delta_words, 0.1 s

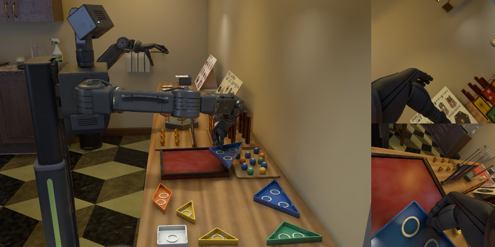R 144 520 1295, 12 97 -20, -49 23 84, 0, tips 12 34 104, 17 45 105, 5 44 105, -8 36 47, -18 35 42. L -138 210 1753, 64 77 -7, -76 64 9, 81, tips 13 10 103, 18 -89 104, 3 -90 105, -11 -90 102, -24 -88 86. Base. Camera 606, 0 31 95, 100 0 0

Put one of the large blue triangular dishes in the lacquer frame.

R right 1 away 1 tipaway 0t502532481i499486493m499487492r500500500l501499501 L right 1 down 1 away 1 B491488519
